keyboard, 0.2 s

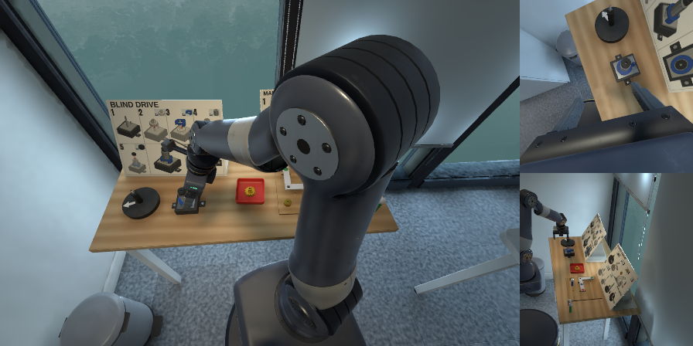R -198 519 342, -41 91 1, 1 -1 100, 89. Head -14 52. Camera 719, 0 79 62, 100 0 0

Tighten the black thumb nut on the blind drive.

esc
